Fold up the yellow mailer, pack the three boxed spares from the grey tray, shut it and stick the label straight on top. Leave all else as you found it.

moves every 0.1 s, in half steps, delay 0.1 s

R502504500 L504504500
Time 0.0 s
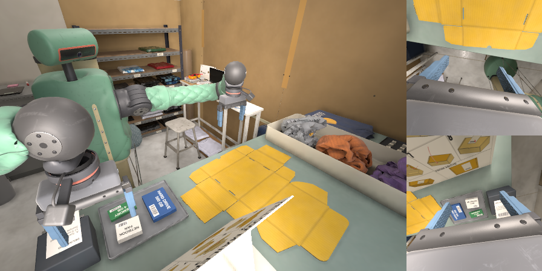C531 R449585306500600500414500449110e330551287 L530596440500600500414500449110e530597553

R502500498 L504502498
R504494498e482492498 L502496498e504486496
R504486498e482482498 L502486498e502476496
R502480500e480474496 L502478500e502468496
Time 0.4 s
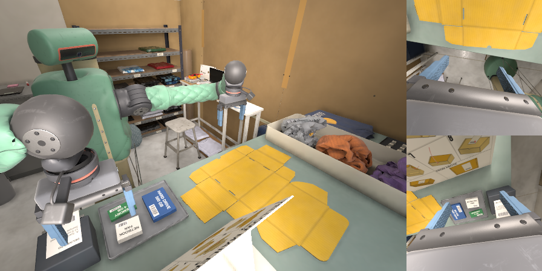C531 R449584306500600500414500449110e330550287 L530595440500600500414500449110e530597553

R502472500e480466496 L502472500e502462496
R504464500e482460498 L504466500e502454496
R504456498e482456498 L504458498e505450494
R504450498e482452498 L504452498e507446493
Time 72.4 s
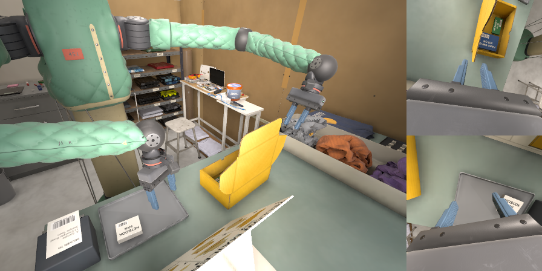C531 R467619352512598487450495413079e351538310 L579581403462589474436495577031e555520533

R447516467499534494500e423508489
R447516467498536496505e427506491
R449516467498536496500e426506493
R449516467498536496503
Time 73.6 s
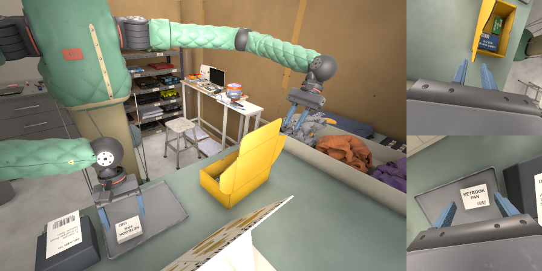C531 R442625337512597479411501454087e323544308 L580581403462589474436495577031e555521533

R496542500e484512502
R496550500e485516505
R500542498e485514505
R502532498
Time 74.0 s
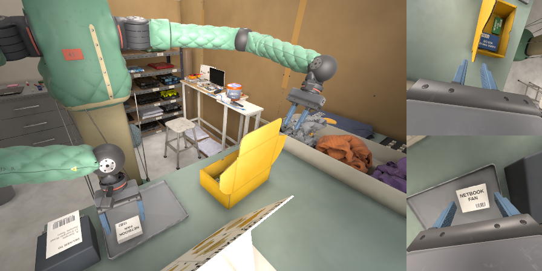C531 R441632337511597479411500454087e324547309 L579581403462589474436495577031e555521533

R502520500
R502510500
hold
hold
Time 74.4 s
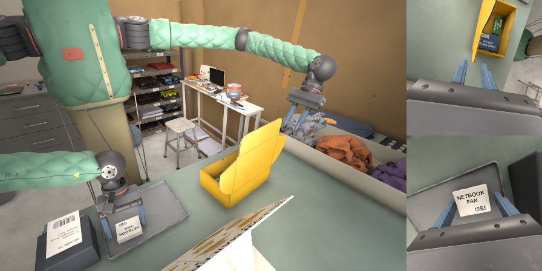C531 R441636337511597479411500454087e324549309 L579581403462589474436495577031e555520533

R502504500498500500481
hold
hold
R504502498
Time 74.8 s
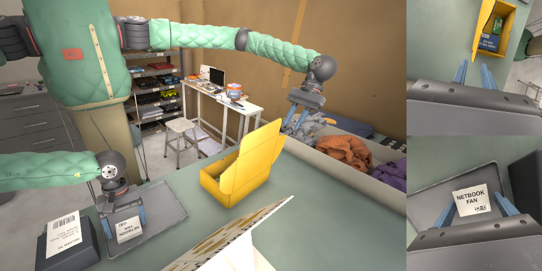C531 R441636337511597478411500454087e324549310 L579581403462589474436495577031e555520533

hold
hold
hold
hold
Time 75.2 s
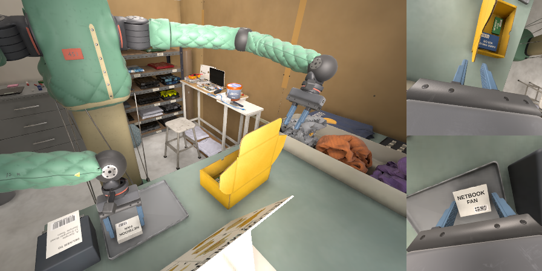C531 R441636337511597478411500454069e324549310 L579581403462589474436495577031e555520533

hold
hold
R512468505
R527436515502500500500
R553436529502498500500e535470493
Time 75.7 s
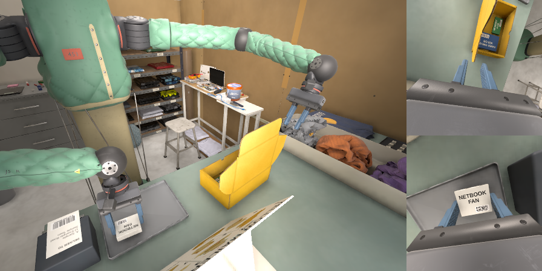C531 R443631338511597478411500454069e324548309 L579581403462589474436495577031e555520533

R578456542500494502500e564480498
R592470547500492502500e578492505
R596474547500494500500e579494510
R594474547500494500500e579494514
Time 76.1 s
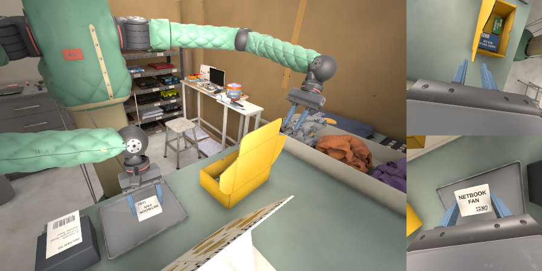C531 R459621347511597479413500451069e340544309 L580581403462589474436495577031e555521533

R592472547500492500500e577490515
R592474549500492500500e578492520
R592476547500494500500e574492521
R596480547500494498500e578492526
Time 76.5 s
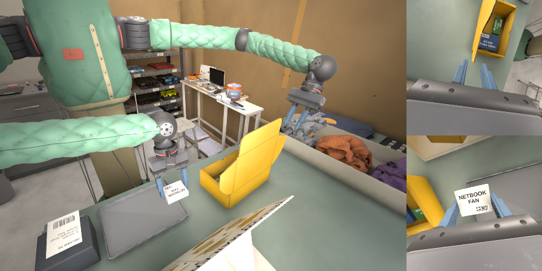C531 R479615358512597480416499446069e361543314 L579581403462589474436495577031e555521533

R598486544500492498500e576494529
R601498540500492500500e577500536
R601506536500492500500e577502540
R601512536500492500500e574504543
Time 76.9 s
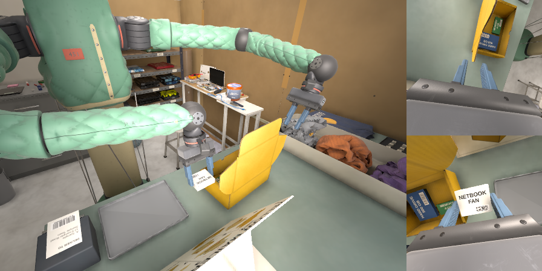C531 R500612367513597480419500442069e381542322 L580581403462589474436495577031e555520533

R601510536500494498500e576504547
R593510531500494498500e564504544
R578510526500494500500e549504537
R555508517e534500525
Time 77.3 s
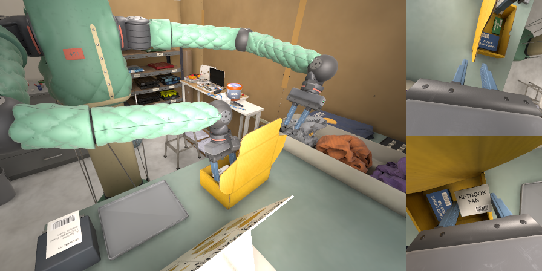C531 R520614374514597482422500438069e399543333 L580581403462589474436495577031e555520533

R535508511498498498500
R518506504
hold
hold
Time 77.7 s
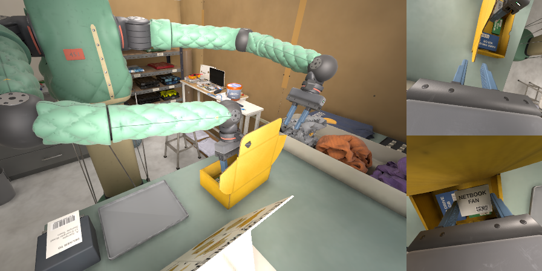C531 R527614376515597481422500437069e406544339 L579581403462589474436495577031e555520533

hold
R504522500
R504544500
R502570500
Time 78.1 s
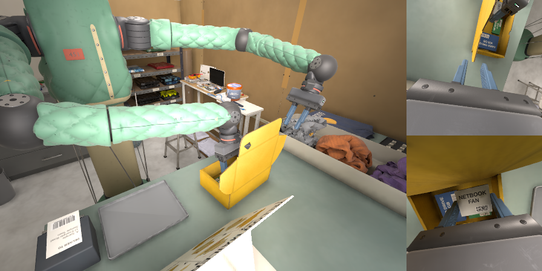C531 R527617376516597481423500437069e406545339 L579581403462589474436495577031e555520533

R502584498e493536507
R502576498e491530505
R502562500e492526503
R502542500e490518499
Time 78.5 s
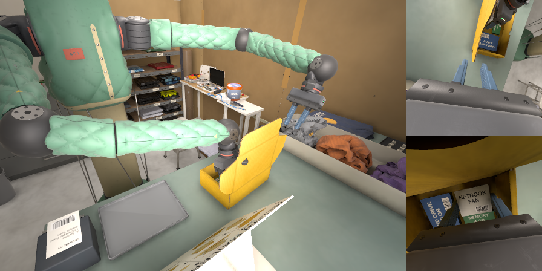C531 R527632376515597481422500437069e406552342 L580581403462589474436495577031e555520533

R502524500502498500507
hold
R502506498500500502500
hold
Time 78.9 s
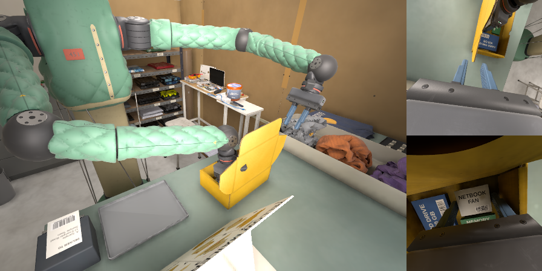C531 R526636376515597482423500436076e406555343 L579581403462589474436495577031e555520533

hold
hold
R500460504
R497414506e487452469
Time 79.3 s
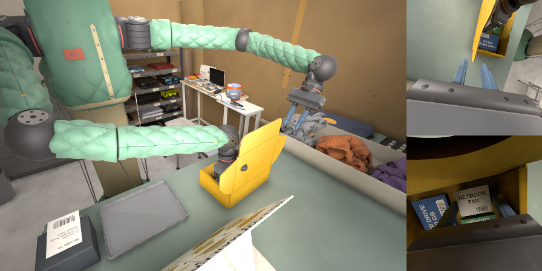C531 R526636376515597482423500436076e406555343 L580581403462589474436495577031e555520533

R495394506500500498500e485440464
R493404505500496498495e483444466
R490426499500482498500
R486444495500470496491
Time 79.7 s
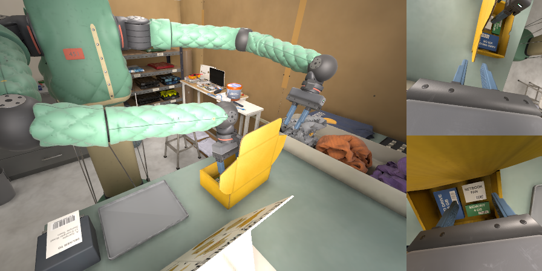C531 R525613378517597482425501434076e404544338 L579581403462589474436495577031e555520533

R483452490500464496500
R481452492501462494495
R481452492501462494500e450466457
R483452492500462496496
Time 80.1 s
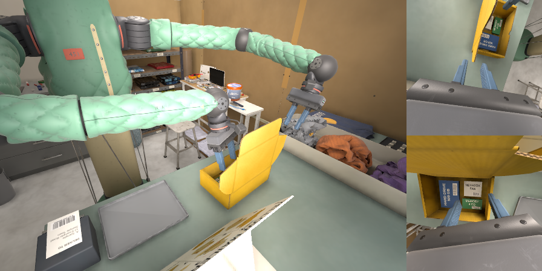C531 R520602376525596488445504416062e397538331 L579581403462589474436495577031e555520533

R485452492500464496500
R483452490501464494495
R485454491501464494500
R487454491501464494496
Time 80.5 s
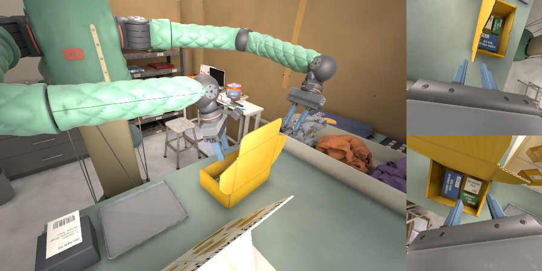C531 R516590374532595495471505405053e389532324 L580581403462589474436495577031e555520533

R493452489501462494500e460470474
R503454486500462496495
R511454485500462496500
R515458485501464494496
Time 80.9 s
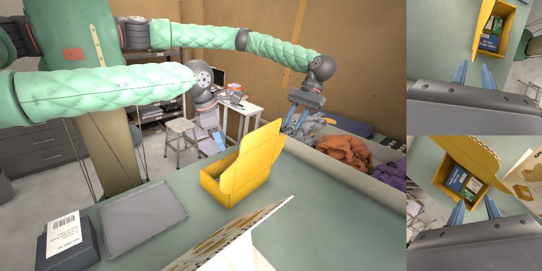C531 R514579372536593505499506400044e383527320 L579581403462589474436495577031e555520533

R522456484501464494500
R526456482501462494496
R528458481501464494500
R530458481501462494496
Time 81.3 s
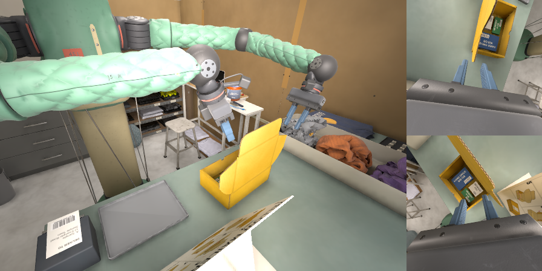C531 R518569369537591516527506404036e382524319 L580581403462589474436495577031e555520533

R532464481501462494500
R532476479501464494500e506498503
R532492477501468494500e510504505
R532504479500472496500e511508507
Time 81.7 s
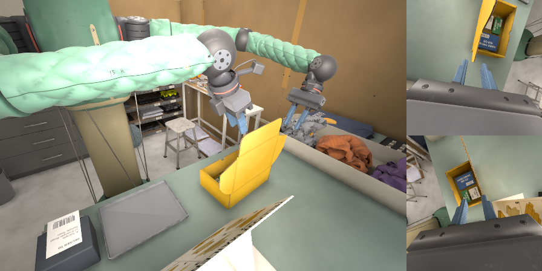C531 R524561364535590526552504415032e386524321 L580581403462589474436495577031e555520533

R526510484500480496500
R517508490500488498500
R509506495
hold
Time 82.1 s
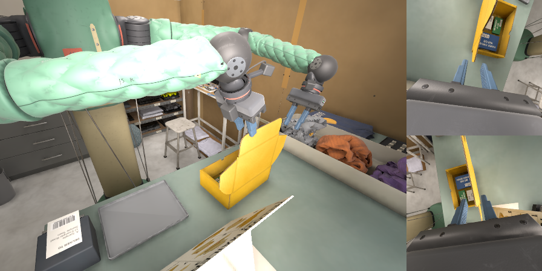C531 R529562361533589531564503423032e390525323 L580581403462589474436495577031e555520533

hold
hold
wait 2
R504506498
hold
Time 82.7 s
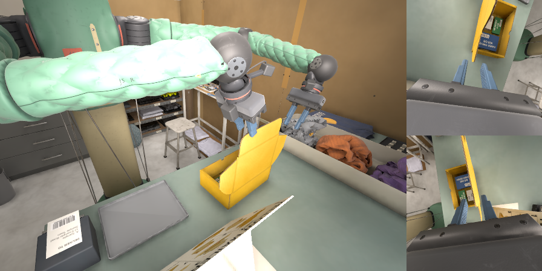C531 R529562361533589531563503423032e390525324 L580581403462589474436495577031e555520533

hold
R504504500
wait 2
R515534509 L491534491498502500500
R526560519 L479562484498502498500
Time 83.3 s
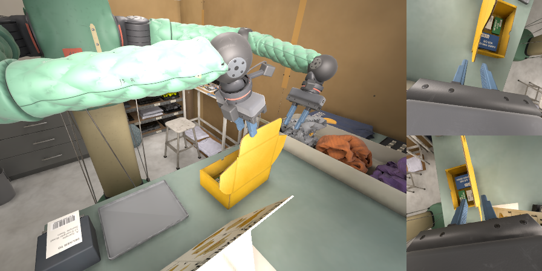C531 R529563361533589531563503423032e390526324 L579582403463589474436496577031e555520533

R528566521500498500500 L477568484
R523552514e504518504 L483556484
R515536511 L489538489
R508518505 L494518495
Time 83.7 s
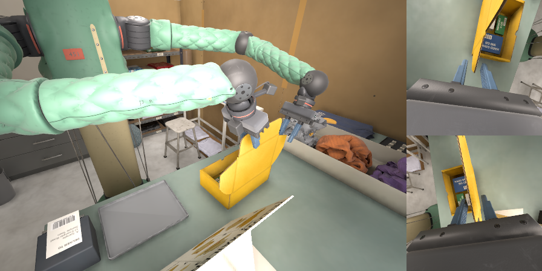C531 R534575365533589531564503423032e394532327 L574594400463589474437496577031e555524531

L498508498
hold
R504504498
R504506498500500500468 L506506499498500500470
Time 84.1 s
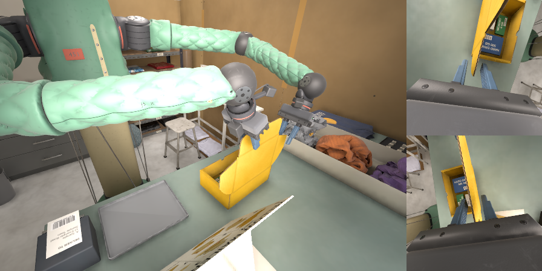C531 R534576366533589531564503423032e395532328 L573595399463589474436497577031e555525530

hold
L504504500
hold
hold
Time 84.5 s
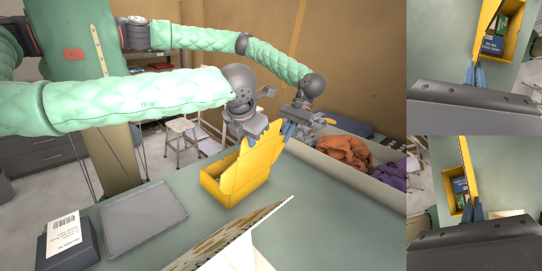C531 R534576366533589531564503423002e395532328 L574595399463589473436497577003e555525531

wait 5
L502502500
hold
hold
hold
R502504502487500491500
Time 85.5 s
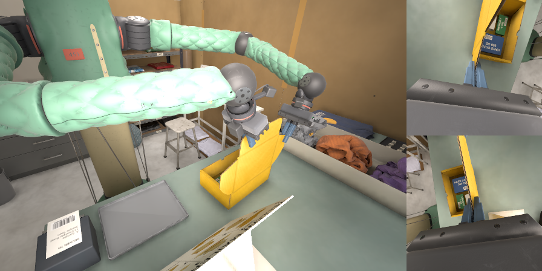C531 R534576366534589531564503423002e394533328 L574595399464589473436497577002e555525531

R500504504474502481500
R497504506470500477500
R497506506472500479500 L502504500
R499508506470500477500 L502504500502500502500
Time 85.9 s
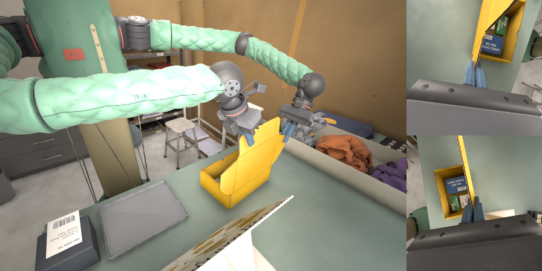C531 R533576367544588519563485424002e390531325 L574595399464589473436498577002e555525531

R500510504470500477500e468480479
R500508504470500479500
R500508504470500477500 L502504498
R500510504470500477500
